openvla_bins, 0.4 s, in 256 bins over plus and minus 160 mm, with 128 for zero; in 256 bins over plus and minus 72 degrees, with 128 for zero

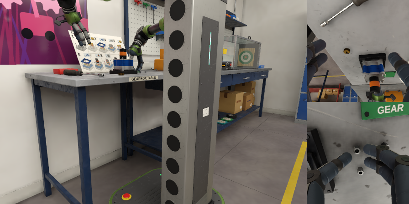R -115 -219 1272, 0 97 25, 68 -18 71, 18, tips 0 -18 145, 12 17 146, -12 17 146. L -343 -292 945, 31 87 38, -53 -17 83, 96, tips 0 57 145, 12 -56 147, -12 -56 147. Base. Camera 918, 1 -98 -20

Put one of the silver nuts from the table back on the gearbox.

128 132 128 128 128 128 36 128 128 128 128 128 128 128 128 128 128 128 128 128 128 128 194 128 128 128 128 128 128 128 128 128 128 128 128
